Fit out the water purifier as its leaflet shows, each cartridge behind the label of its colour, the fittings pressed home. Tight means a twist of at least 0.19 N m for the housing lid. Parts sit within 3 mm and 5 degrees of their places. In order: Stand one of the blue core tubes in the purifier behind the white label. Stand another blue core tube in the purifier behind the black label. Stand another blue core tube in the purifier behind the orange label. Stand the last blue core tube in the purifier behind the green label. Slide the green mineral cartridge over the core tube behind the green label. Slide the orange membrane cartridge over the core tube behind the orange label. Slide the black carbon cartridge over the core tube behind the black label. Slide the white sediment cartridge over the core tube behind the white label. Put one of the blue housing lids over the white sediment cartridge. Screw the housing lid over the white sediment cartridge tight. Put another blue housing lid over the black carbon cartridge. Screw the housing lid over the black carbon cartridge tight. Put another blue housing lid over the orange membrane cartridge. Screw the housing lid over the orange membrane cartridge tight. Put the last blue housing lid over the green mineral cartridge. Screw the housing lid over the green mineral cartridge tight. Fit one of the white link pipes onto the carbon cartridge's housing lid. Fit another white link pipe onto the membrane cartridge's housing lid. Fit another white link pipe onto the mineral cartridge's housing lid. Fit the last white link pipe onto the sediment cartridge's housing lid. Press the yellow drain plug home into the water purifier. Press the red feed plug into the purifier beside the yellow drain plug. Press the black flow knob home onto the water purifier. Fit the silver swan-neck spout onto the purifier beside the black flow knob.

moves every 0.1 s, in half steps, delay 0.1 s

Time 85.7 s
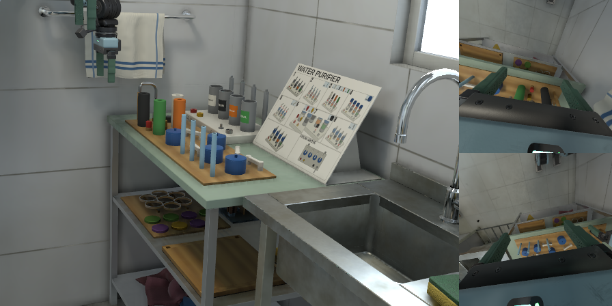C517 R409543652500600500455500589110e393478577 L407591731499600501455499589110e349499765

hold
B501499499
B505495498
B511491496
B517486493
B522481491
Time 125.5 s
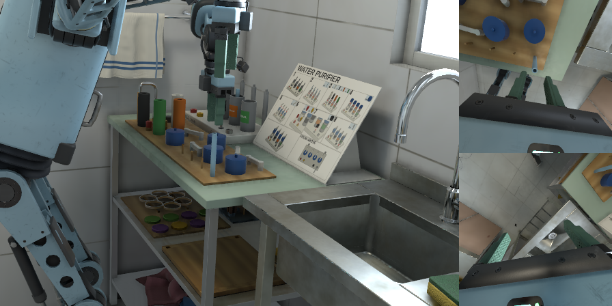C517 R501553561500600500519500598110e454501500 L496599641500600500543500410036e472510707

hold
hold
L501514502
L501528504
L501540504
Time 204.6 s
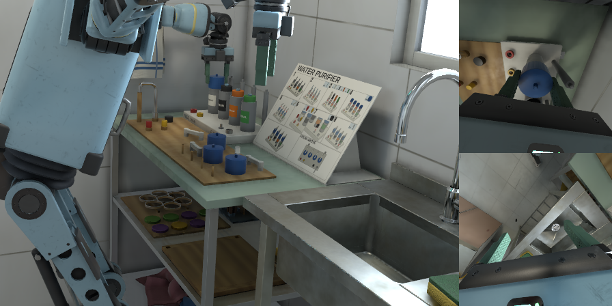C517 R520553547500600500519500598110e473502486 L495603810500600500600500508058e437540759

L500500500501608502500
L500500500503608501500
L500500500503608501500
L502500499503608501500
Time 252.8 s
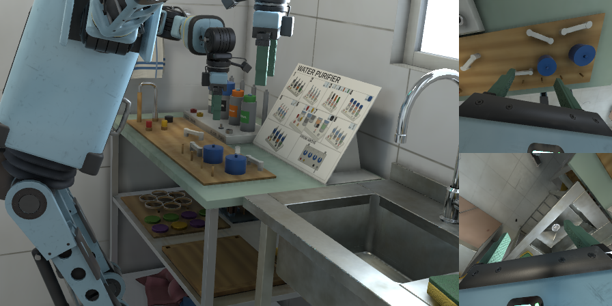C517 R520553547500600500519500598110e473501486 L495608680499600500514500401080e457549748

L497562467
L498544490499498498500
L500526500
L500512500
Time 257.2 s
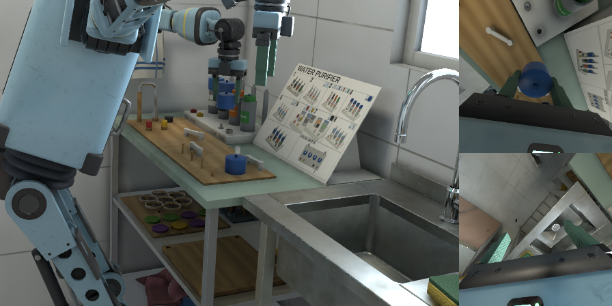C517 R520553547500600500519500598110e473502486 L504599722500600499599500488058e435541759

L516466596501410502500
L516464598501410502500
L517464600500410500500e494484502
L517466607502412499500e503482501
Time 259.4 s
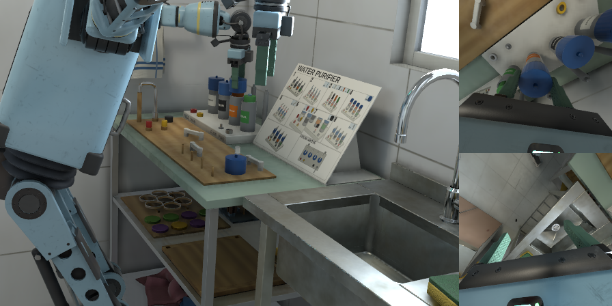C517 R520553547500600500519500598110e473502486 L513599769502600508530492595058e435541759

L500514500
L500510500
L501504502
L500504500
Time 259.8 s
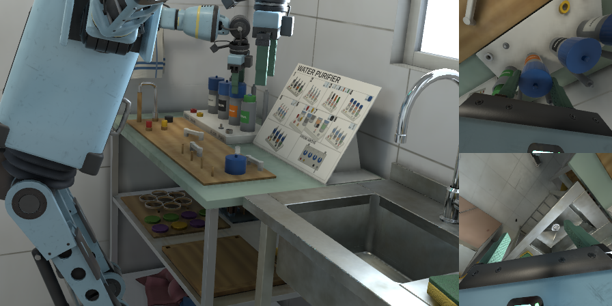C517 R520553547500600500519500598110e473502486 L513602770502600508528491595057e435542759

L501506504
L502506506
L502508506496500501500
L502508506492500503500
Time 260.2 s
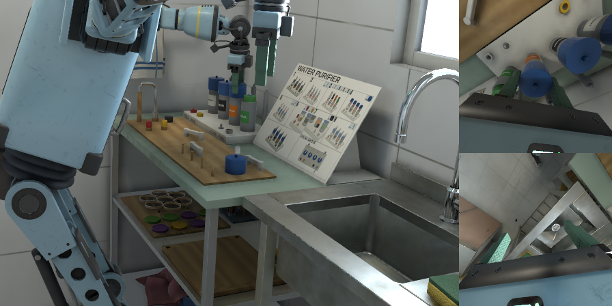C517 R520553547500600500519500598110e473502486 L513602770502600507529493595058e436542759

L501508504491500503500
L501508502492500503500
L502506499498500501500
hold
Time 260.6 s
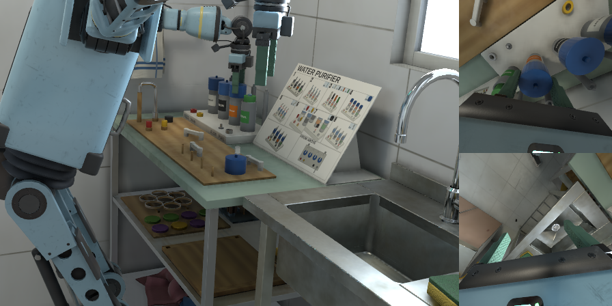C517 R520553547500600500519500598110e473502486 L513602770500600501529499596058e437542759

hold
L500506500498546501500
L500506500498590501500
L502506499499606503500
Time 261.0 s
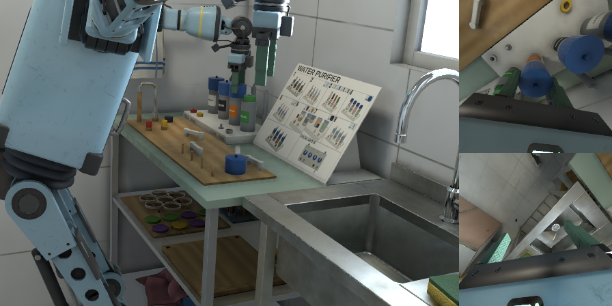C517 R520553547500600500519500598110e473502486 L513602770500600501550499587058e437542759

L502506499499608503500
L502506499499608503500e506494500
L502506499499608503500
L502506499501608502500
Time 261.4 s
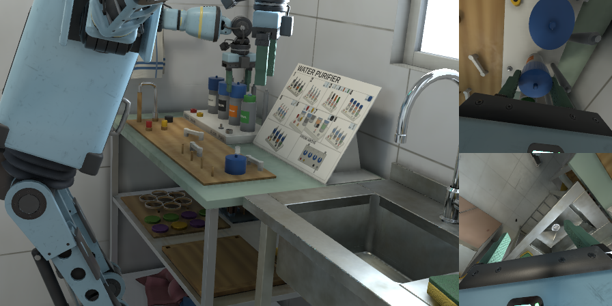C517 R520553547500600500519500598110e473502486 L514602770500600500597500526058e437541759

L502506499501608502500
L502506499501608502500
L502506499501608502500
L502506499501608502500
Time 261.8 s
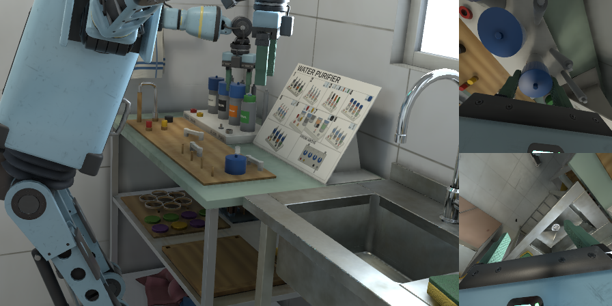C517 R520553547500600500519500598110e473502486 L514603770500600499586500448058e437542759

L502506499503608501500
L502506499503610501500e502494499
L502506499503610501500
L502506499502608499500
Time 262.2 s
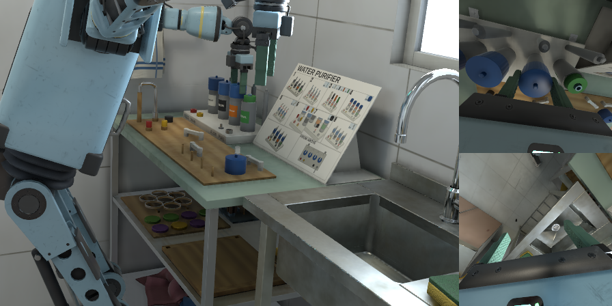C517 R520553547500600500519500598110e473502486 L514603770499600499522499402058e438541759

L500506500502608499500
L500506500502608499500
L500506500502608499500
L500506500502608499500
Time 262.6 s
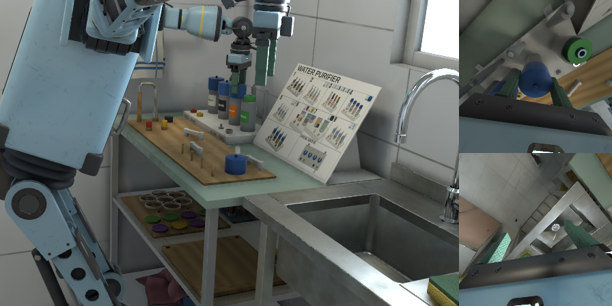C517 R520553547500600500519500598110e473502486 L514603770499600499445499416058e438541759

L500506500501608497500
L500506500501608497500
L500506500501608497500e499494503
L500506500499610498500
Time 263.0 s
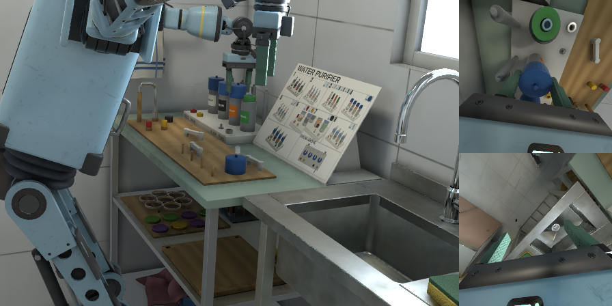C517 R520553547500600500519500598110e473502486 L513603770498600500402498481058e438541759

L500506500499610498500
L500506500499608498500
L500506500499608498500
L500506500499608498500
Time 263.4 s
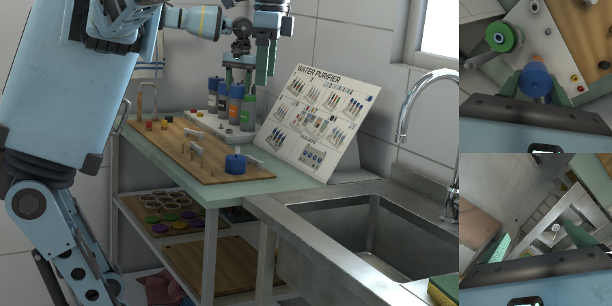C517 R520553547500600500519500598110e473502486 L513603770499600501418499558058e438540759

L500506500497600499500
L500506500497564499500
hold
hold
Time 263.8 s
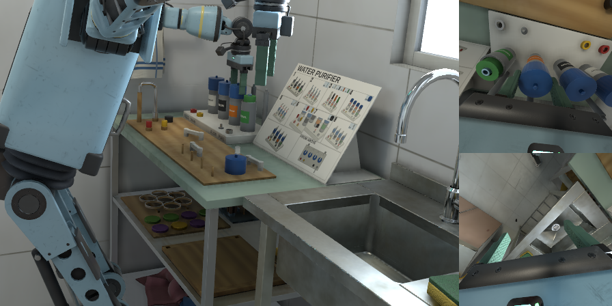C517 R520553547500600500519500598110e473502486 L513603770499600501463499593058e437541759

hold
L500506500498502501519
hold
hold
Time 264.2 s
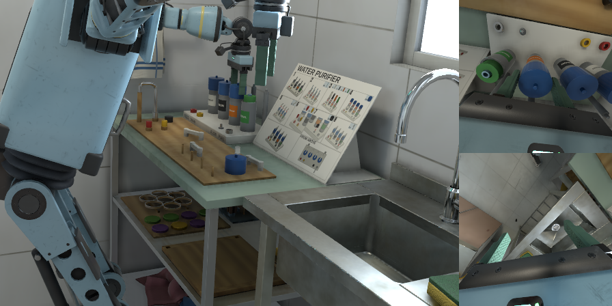C517 R520553547500600500519500598110e473502486 L513604770498600501464499593076e438541759

L502498499499500498500
L500498500499476498500
L500500500500432500500
L500502500500402500500e502494499
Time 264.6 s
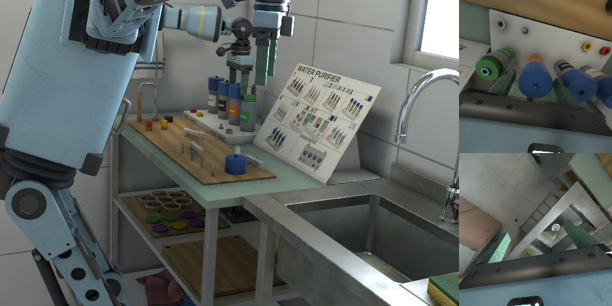C517 R520553547500600500519500598110e473502486 L513604770499600500443499582077e437541759

L502500499500392500500
L501498502500392500500
L498502501500392500500
L500500500500392500500
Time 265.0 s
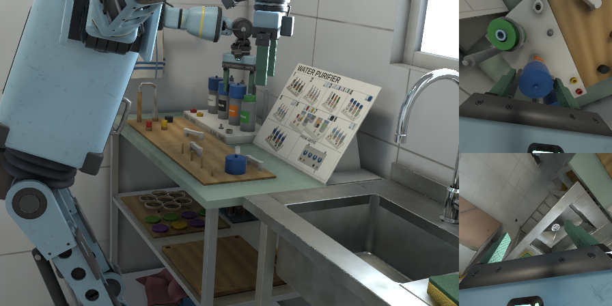C517 R520553547500600500519500598110e473501486 L514604770499600500401499516077e438541759

L500500500500392500500
L500500500500392500500
L499502498500392500500
L499502498500392500500
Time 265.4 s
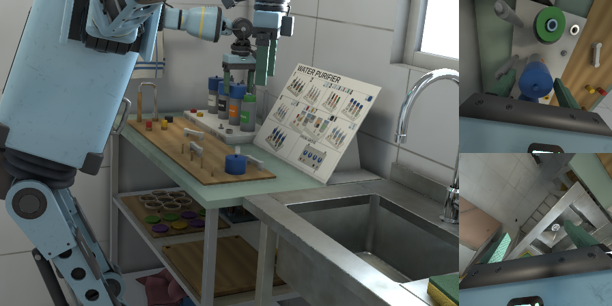C517 R520553547500600500519500598110e473501486 L514604770499600500421499439077e438541758

L500500500500392500500e496496501
L501498502500392500500
L500500500500392500500
L500500500502392499500
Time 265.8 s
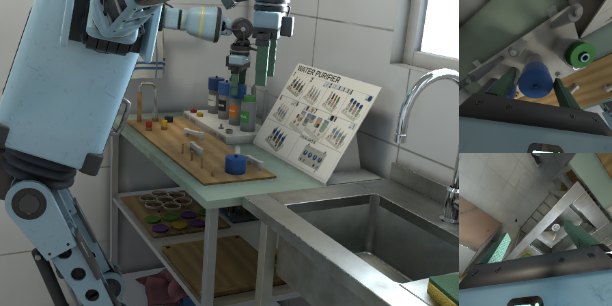C517 R520553547500600500519500598110e473502486 L514604770499600500490500400077e438541759

L500500500500392500500
L500500500500392500500
L500502500500392500500
L500500500500392500500e504496501
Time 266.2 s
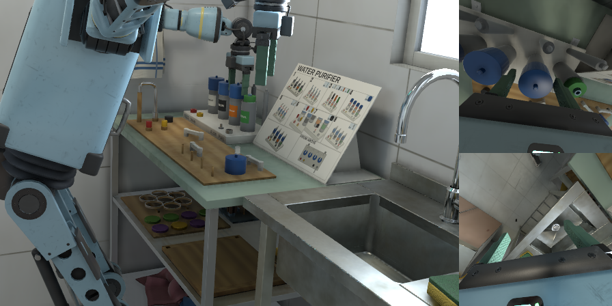C517 R520553547500600500519500598110e473502486 L514604770499600500566500425077e437542759

L500500500500390500500
L500500500500390500500
L500502500500392500500
L500500500500418500470
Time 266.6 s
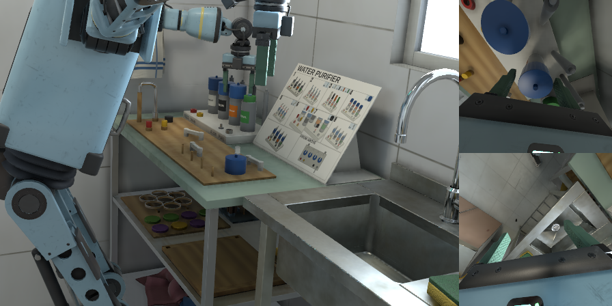C517 R520553547500600500519500598110e473502486 L514604770499600500600501497077e437542759

L500500500500460500500
hold
hold
hold
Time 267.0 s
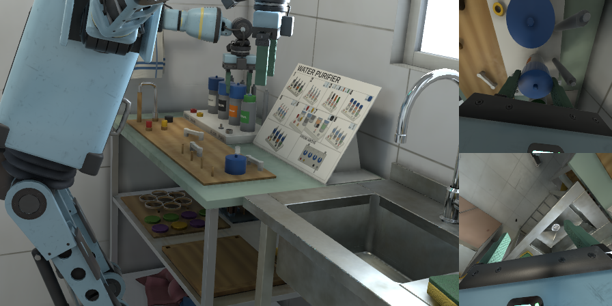C517 R520553547500600500519500598110e473502486 L514604770499600500599501515058e437542759

hold
L500500500500524500500
L500500500500568500500
L500500500500598500500
L500500500500606500500
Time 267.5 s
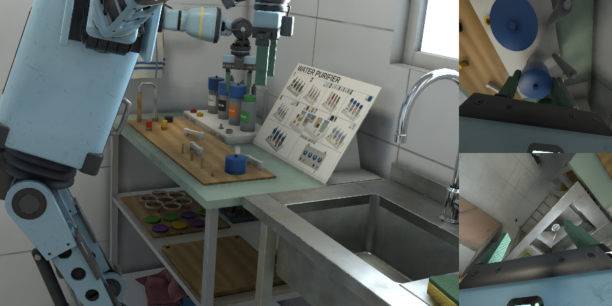C517 R520553547500600500519500598110e473502486 L514604770499600500596501472058e437542759

L500500500500608500500e503492501
L500500500500610500500
L500500500500608500500
L500500500500608500500
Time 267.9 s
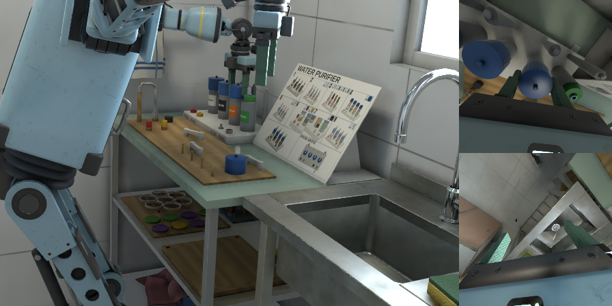C517 R520553547500600500519500598110e473502486 L513604770499600500546500411058e437541759

L500500500500608500500
L500500500500608500500
L500500500500608500500
L500500500500610500500
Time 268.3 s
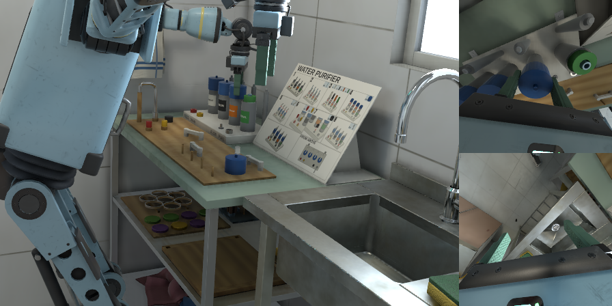C517 R520553547500600500519500598110e473502486 L513604770499600500467500406058e437542759

L500500500500610500500
L500500500500608500500e504492501
L500500500500608500500
L500500500500608500500
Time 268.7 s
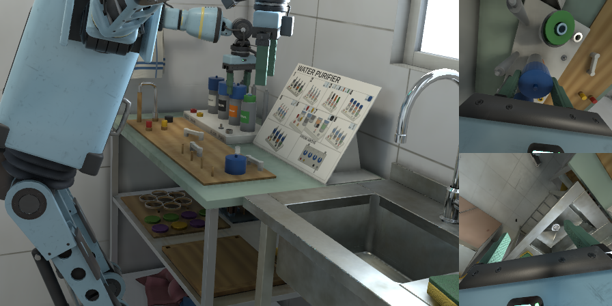C517 R520553547500600500519500598110e473502486 L513604770499600500408499460058e438541759

L500500500500608500500
L500500500500608500500
L500500500500608500500
L500500500500608500500
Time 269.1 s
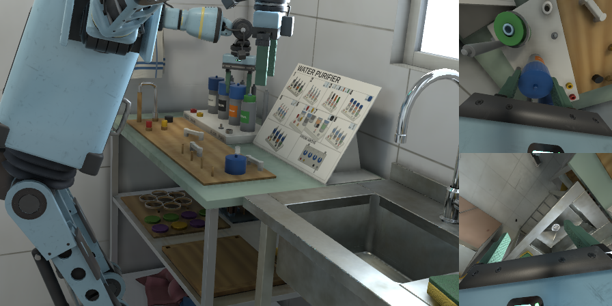C517 R520553547500600500519500598110e473502486 L513604770499600500408499539058e438541759

L500500500500608500500
L500500500500610500500
L500500500500584500500
L500500500500540500500
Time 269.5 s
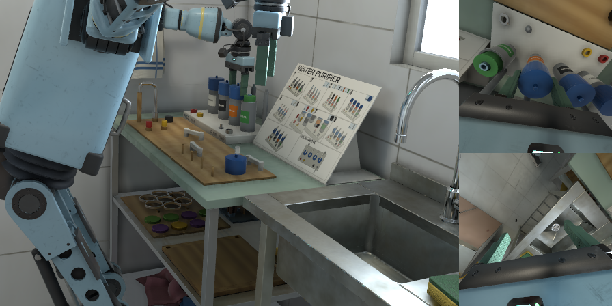C517 R520553547500600500519500598110e473502486 L513604770499600500459499591058e438541759

hold
L500500500500502500500
hold
hold
